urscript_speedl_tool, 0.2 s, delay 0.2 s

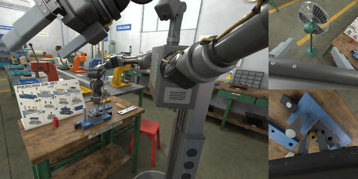R -256 458 896, 0 100 0, 20 0 -98, 23. L -168 6 256, -80 60 -3, 8 15 99, 110. Base. Camera 536, 2 29 96, 100 -6 0

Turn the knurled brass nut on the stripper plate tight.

speedl(in_tool([-0.003, 0.000, 0.000, 0.00, 0.00, -0.90]), a=5) # right
rq_move(166) # right
speedl(in_tool([0.000, 0.000, 0.000, 0.00, 0.00, 0.00]), a=5) # left
rq_move(0) # left
set_base([0.000, 0.000, 0.00])
